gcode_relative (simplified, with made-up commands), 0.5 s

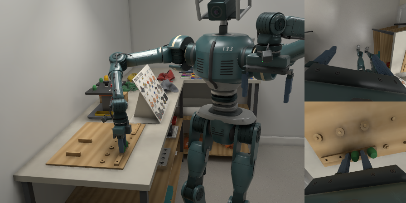R 449 -297 37, 0 0 -100, -90 -43 0, 31. L 476 325 392, 0 0 -100, 0 -100 0, 110. Base. Camera 1353 554 673, -76 -56 -32, -58 81 -4

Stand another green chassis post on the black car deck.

T1 G91 G1 X0.0 Y0.0 Z0.0 A0.0 B0.0 C0.0 S8.4
